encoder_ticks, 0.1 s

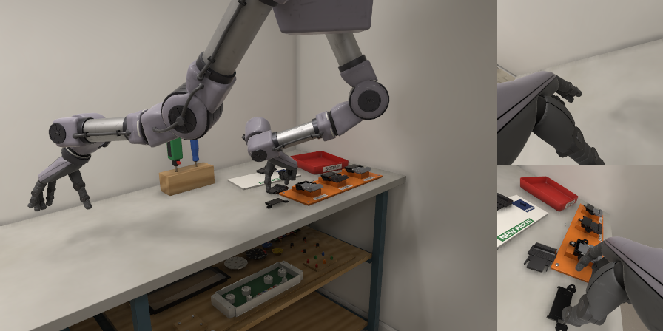R joints -33 -3 103 -33 -94 146, 126 -364 866, 12 -12 -98, -75 -66 -1, 40, tips 15 9 125, 24 84 126, 5 43 74, -11 40 66, -27 38 60. L joints 29 -15 55 160 49 -169, 623 5 929, 0 0 -100, -100 0 0, 96, tips 15 12 123, 26 -105 124, 5 -106 125, -16 -106 122, -40 -102 103. Torso joints 721. Base. Camera -12 842 1298, 18 -94 -29, -98 -18 -3
1677,2013,3224,1675,978,3706,40,15,9,125,24,84,126,5,43,74,-11,40,66,-27,38,60,2378,1877,2675,3868,2601,130,96,15,12,123,26,-105,124,5,-106,125,-16,-106,122,-40,-102,103,721,0,0,2048

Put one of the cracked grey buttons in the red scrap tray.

1614,2067,3291,1751,952,3699,40,15,9,125,24,84,126,5,43,73,-11,40,65,-27,38,59,2377,1877,2676,3868,2601,130,96,15,12,123,26,-105,124,5,-106,125,-16,-106,122,-40,-102,103,721,0,0,2048
